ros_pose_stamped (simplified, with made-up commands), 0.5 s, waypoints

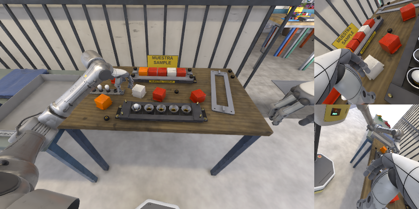R 418 -320 1112, 0 0 -100, 0 100 0, 59, tips 12 13 134, 26 88 135, 7 88 135, -11 44 71. L 652 293 947, -2 -3 -100, -89 45 0, 47, tips 13 -19 134, 25 -82 135, 7 -82 135, -11 -43 71. Base. Head 11 46. Camera 133 14 1409, 68 13 -72, 18 -98 0
right_pose: {position: {x: 0.4184, y: -0.3200, z: 1.1118}, orientation: {x: 0.002, y: -1.000, z: -0.001, w: 0.001}}
right_gripper: {position: 0.0593}
right_thumb: {thumb_x: 0.0124, thumb_y: 0.0129, thumb_z: 0.1340}
right_index: {index_x: 0.0257, index_y: 0.0883, index_z: 0.1353}
right_middle: {middle_x: 0.0071, middle_y: 0.0884, middle_z: 0.1354}
right_ring: {ring_x: -0.0107, ring_y: 0.0435, ring_z: 0.0711}
left_pose: {position: {x: 0.6520, y: 0.2926, z: 0.9466}, orientation: {x: 0.524, y: -0.852, z: 0.007, w: 0.015}}
left_gripper: {position: 0.0466}
left_thumb: {thumb_x: 0.0135, thumb_y: -0.0192, thumb_z: 0.1337}
left_index: {index_x: 0.0255, index_y: -0.0822, index_z: 0.1351}
left_middle: {middle_x: 0.0069, middle_y: -0.0819, middle_z: 0.1349}
left_ring: {ring_x: -0.0110, ring_y: -0.0433, ring_z: 0.0711}
base: {forward: 0.0000, left: 0.0000, turn_left: 0.000}
head: {pan: 0.185, tilt: 0.806}

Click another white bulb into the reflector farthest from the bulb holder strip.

right_pose: {position: {x: 0.4184, y: -0.3201, z: 1.1117}, orientation: {x: 0.002, y: -1.000, z: -0.001, w: 0.001}}
right_gripper: {position: 0.0592}
right_thumb: {thumb_x: 0.0121, thumb_y: 0.0122, thumb_z: 0.1339}
right_index: {index_x: 0.0257, index_y: 0.0880, index_z: 0.1353}
right_ring: {ring_x: -0.0113, ring_y: 0.0431, ring_z: 0.0713}
left_pose: {position: {x: 0.7329, y: 0.3783, z: 0.9349}, orientation: {x: 0.487, y: -0.873, z: -0.001, w: -0.001}}
left_gripper: {position: 0.0472}
left_thumb: {thumb_x: 0.0129, thumb_y: -0.0188, thumb_z: 0.1337}
left_index: {index_x: 0.0259, index_y: -0.0829, index_z: 0.1352}
left_middle: {middle_x: 0.0069, middle_y: -0.0821, middle_z: 0.1349}
left_ring: {ring_x: -0.0110, ring_y: -0.0432, ring_z: 0.0711}
base: {forward: 0.0001, left: -0.0001, turn_left: 0.000}
